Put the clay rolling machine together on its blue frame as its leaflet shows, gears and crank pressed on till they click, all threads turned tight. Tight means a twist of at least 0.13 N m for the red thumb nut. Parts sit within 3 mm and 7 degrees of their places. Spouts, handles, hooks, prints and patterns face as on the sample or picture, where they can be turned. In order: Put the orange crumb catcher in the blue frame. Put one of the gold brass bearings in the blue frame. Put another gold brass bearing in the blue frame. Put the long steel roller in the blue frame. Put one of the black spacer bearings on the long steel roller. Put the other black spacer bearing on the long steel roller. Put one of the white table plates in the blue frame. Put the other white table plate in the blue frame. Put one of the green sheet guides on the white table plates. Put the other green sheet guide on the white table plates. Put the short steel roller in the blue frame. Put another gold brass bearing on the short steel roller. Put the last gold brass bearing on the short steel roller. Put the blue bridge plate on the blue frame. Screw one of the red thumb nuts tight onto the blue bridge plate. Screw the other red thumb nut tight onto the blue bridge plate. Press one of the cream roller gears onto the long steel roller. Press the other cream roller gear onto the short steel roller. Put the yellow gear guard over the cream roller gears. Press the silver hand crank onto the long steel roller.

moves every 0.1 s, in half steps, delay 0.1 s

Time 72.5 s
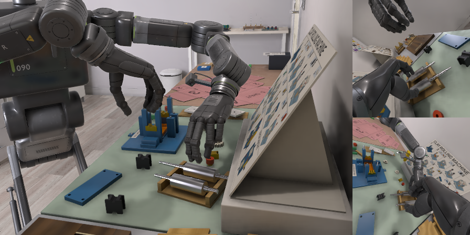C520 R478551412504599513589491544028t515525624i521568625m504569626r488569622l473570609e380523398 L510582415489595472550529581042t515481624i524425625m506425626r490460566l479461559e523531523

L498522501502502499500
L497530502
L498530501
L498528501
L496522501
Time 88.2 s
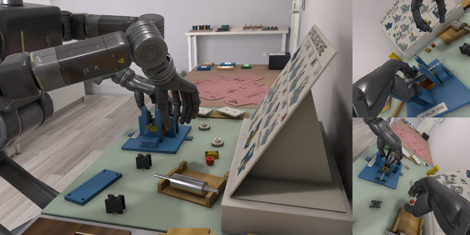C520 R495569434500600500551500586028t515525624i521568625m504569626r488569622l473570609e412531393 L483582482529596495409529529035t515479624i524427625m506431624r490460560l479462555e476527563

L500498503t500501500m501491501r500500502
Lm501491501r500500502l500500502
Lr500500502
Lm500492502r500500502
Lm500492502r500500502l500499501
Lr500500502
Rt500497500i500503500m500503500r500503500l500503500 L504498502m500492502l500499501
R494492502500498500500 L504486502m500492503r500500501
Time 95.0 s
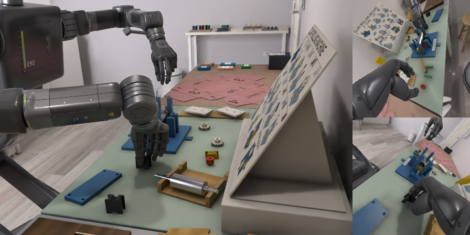C520 R475592435487599507521496598014t516532624i521562625m504560626r488555622l472557609e405543392 L484568541500600500459500591039t515480624i524427625m506426625r490460566l478461559e442518633

Rr501505500
hold
hold
Rr500504499
Rr500504499
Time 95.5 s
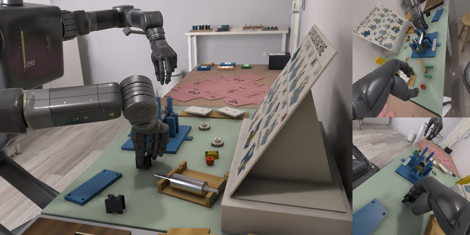C520 R475592435487599507521496598014t516532624i521562625m504560626r488560621l472557609e405543392 L484568541500600500459500591039t515480624i524427625m506426625r490460566l478461559e442518633

Rr500505500
Rr499506501
hold
hold
hold
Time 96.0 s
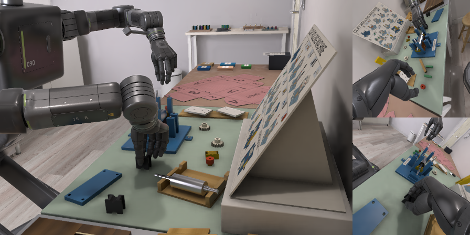C520 R475592435487599507521496598014t516532624i521562625m504560626r488567622l472557609e405543392 L484568541500600500459500591039t515480624i524427625m506426625r490460566l478461559e442518633

R499492498
R499482498e499488496
R497468500e499482493 Le500492497
R498454501e498478494
R498434504502500499500
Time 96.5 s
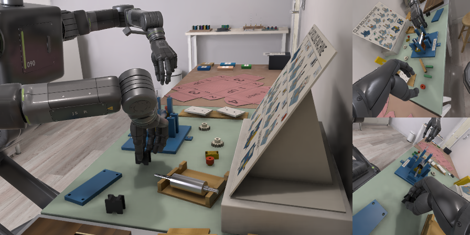C520 R475586435487599507521496598014t516532624i521562625m504560626r487567622l472557609e405540391 L484568541500600500459500591039t515480624i524427625m506426625r490460566l478461559e441516633

R500416510
R503410526500502500500
R507410545
R511422565500502500500
R515434580500502500500e540470522
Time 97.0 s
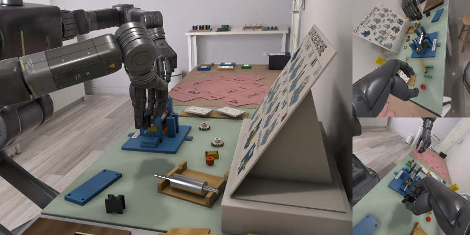C520 R477563444488599508522495597014t516532624i521562625m504560626r487567622l472557609e409532392 L484568541500600500459500591039t515480624i524427625m506426625r490460566l478461559e442516633

R516448589500504500500e545472528
R517458593e547480534
R517466596500504500500e548484539
R517468596e546484543
R517472599502504499500e548484549
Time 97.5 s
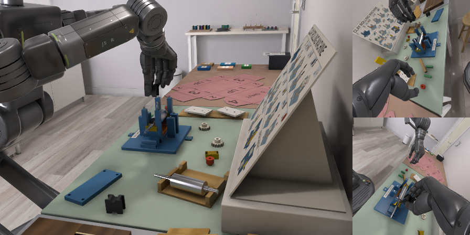C520 R482552470488599507525496597014t516532624i521562625m504560626r487567622l472557609e422526402 L484568541500600500459500591039t515480624i524427625m506426625r490460566l478461559e442516633

R517480599e545488551
R517498596502504499500e545494554
R517514586
R510536558500502500500
R503552526
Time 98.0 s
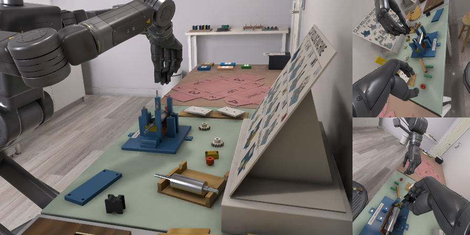C520 R487554494488599508528496596014t516532624i521562625m504560626r487567622l472557609e433525415 L484569541500600500459500591039t515480624i524427625m506426625r490460566l478461559e442516633

R499548506
R497534500
R497518500
hold
hold
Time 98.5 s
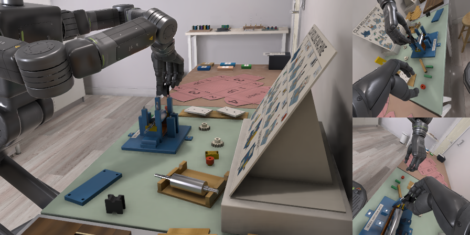C520 R487563495488599508528495596014t516532624i521562625m504560626r487567622l472557609e433530416 L484568541500600500459500591039t515480624i524427625m506426625r490460566l478461559e442516633

hold
hold
hold
R498498497
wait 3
R497498500500490497500
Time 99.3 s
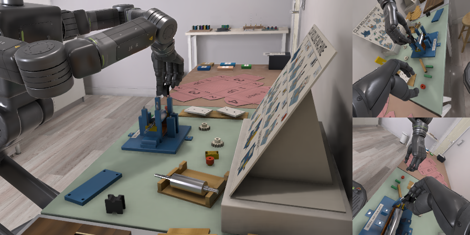C520 R487563495488599508528495596014t516532624i521562625m504560626r487567622l472557609e432530415 L484569541500600500459500591039t515480624i524427625m506426625r490460566l478461559e442516633

R497500500502480496500
R497504500503484498500
R499508498502492499500
R499508498
R497506500
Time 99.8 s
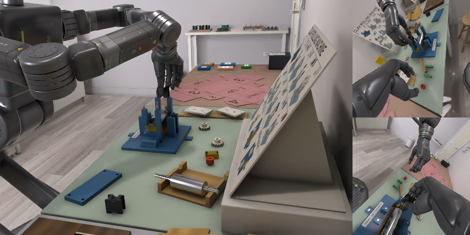C520 R487565495489599508517494598014t516532624i521562625m504560626r487567622l472557609e433532417 L484569541500600500459500591039t515480624i524427625m506426625r490460566l478461559e442516633

hold
hold
hold
R499510498
R499524498e500504500
R497536500e498512501
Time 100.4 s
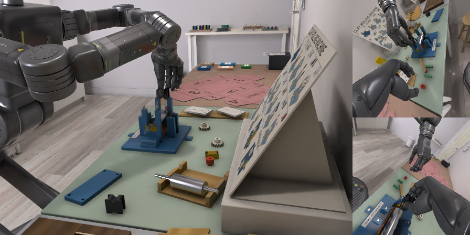C520 R487567495489599508517494598014t516532624i521562625m504560626r487567622l472557609e433533417 L484568541500600500459500591039t515480624i524427625m506426625r490460566l478461559e442516633

R497538500
R497530500
R497520500
R497514500
R499508498
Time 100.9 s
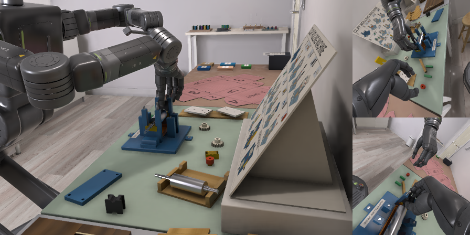C520 R487575495489599508517494598014t516532624i521561625m504560626r487567622l472557609e432537417 L484569541500600500459500591039t515480624i524427625m506426625r490460566l478461559e442516633

R499502498
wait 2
Rt500511497i500494498m500495498r500502500
Rt500499500i500499500m500499500r500501500
Ri500501500m500501500l500501500
Rt500499500i500502500m500502500r500501500l500502500
Rt500499500i500502500m500503500r500502500l500503500
Rt500498500i500503500m500503500r500503500l500504500
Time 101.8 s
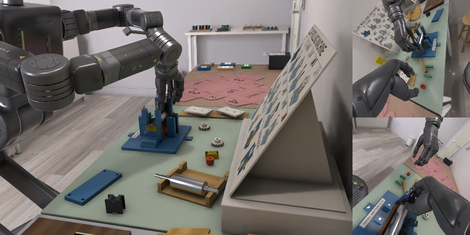C520 R487576495489599508517494598018t516530624i521563625m503562626r487569622l472558609e432538417 L484569541500600500459500591039t515480624i524427625m506426625r490460566l478461559e442516633

Rt500494500i500505500m500507500r500504500l500508500
Rt499494500i500503500m500505500r500501500l500508500
Rt499493500i500502500r500499500l500509500
Rr500497500
Rt499493501r500497500
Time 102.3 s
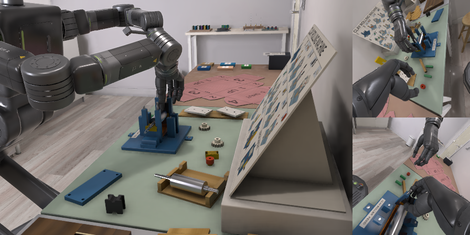C520 R487576495489599508517494598026t516527624i521568625m503568626r487571622l472569609e432538418 L484569541500600500459500591039t515480624i524427625m506426625r490460566l478461559e442516633

Rm501500499
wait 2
Rt499498501
hold
Rt499499500
R497496500
R497482500t499500500
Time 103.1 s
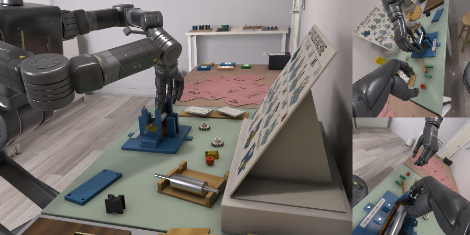C520 R487576495489599508517494598030t515523625i521568625m504568625r487569622l472571609e432537417 L484569541500600500459500591039t515480624i524427625m506426625r490460566l478461559e442516633

R497474500t500501500
R497482500t501503500
hold
hold
hold
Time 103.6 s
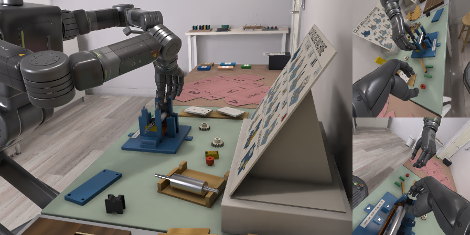C520 R487573495489599508517494598028t515525624i521568625m504568625r487569622l472571609e432536417 L484568541500600500459500591039t515480624i524427625m506426625r490460566l478461559e442516633

R499468498t500498500i500503500m500503500r500503500l500503500
R498436497
R495412491e506450495
R491410479
R486426450499500498500
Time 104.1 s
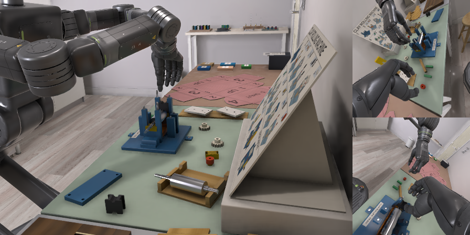C520 R486556493489599508517494598033t515523624i521571625m504571625r487572622l472573609e433527416 L484569541500600500459500591039t515480624i524427625m506426625r490460566l478461559e442516633

R481452421
R479486405500500497500
R475508400499500496500e450508440
R475522403e450508446
R477526403499500498500
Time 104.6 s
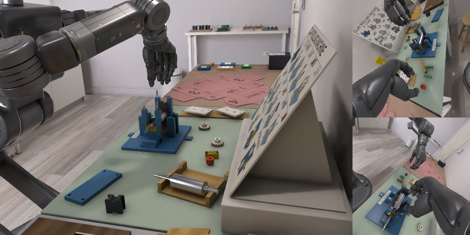C520 R481553469492599507517494598033t515523624i521571625m504571625r487572622l472574609e421527401 L484568541500600500459500591039t515480624i524427625m506426625r490460566l478461559e442517633

R477528406499498496500
R476530405
R476530405499500498500
R477530403499500498500e448508467
R479530405498500497500e452504471
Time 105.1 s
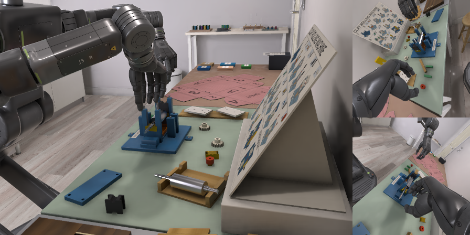C520 R475562443495600507516494598033t515523624i521571625m504571625r487572622l472574609e407531390 L484569541500600500459500591039t515480624i524427625m506426625r490460566l478461559e441517633

R477530406e453506476
R477530406498500497500e456506479
R477530406499500496500e461506482
R477530406e466506486
R478530408499500498500e471504489
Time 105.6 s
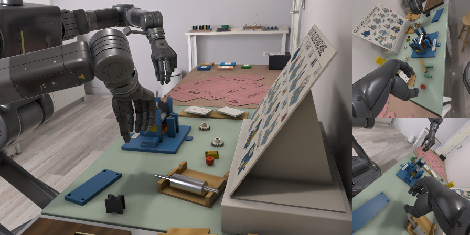C520 R470571416498600506517494598033t515523624i521571625m504571625r487572622l472574609e395533384 L484568541500600500459500591039t515480624i524427625m506426625r490460566l478461559e441516633

R479530412498500497500
R480526416
R481526424498500497500
R482526432
R487524451499500498500
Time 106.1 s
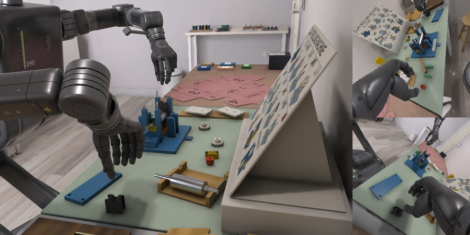C520 R465579394501600505516495599033t515523624i521571625m504571625r487572622l472574609e390534383 L484568541500600500459500591039t515480624i524427625m506426625r490460566l478461559e442516633

R493520472
R497510490
hold
hold
hold
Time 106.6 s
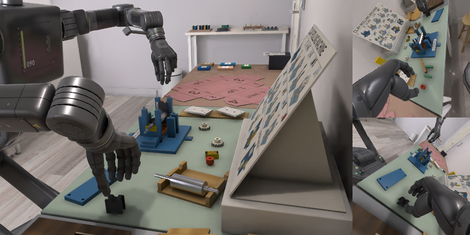C520 R464582390501600505516495599033t515523624i521571625m504571625r487572622l472574609e390535383 L484568541500600500459500591039t515480624i524427625m506426625r490460566l478461559e442516633

hold
hold
R500498503
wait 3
R498510501
R500524503
